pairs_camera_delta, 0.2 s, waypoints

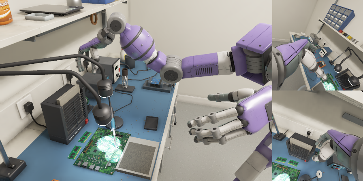R -198 -86 837, -12 94 31, -93 -22 29, 42, tips 15 18 125, 24 76 126, 6 75 125, -10 40 66. L 143 42 428, -73 14 67, 56 -44 70, 96, tips 15 12 123, 21 -106 124, 4 -106 125, -13 -107 122. Camera 629, 1 -86 -51

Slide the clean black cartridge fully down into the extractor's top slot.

R: position x=+9 y=-6 z=+1 rotation rx=-0.1 ry=+0.1 rz=-0.5 grip=+1 thumb thumb_x=+0 thumb_y=+0 thumb_z=+0 middle middle_x=+0 middle_y=-1 middle_z=+0 ring ring_x=+0 ring_y=+0 ring_z=+0 | L: position x=+0 y=+0 z=+0
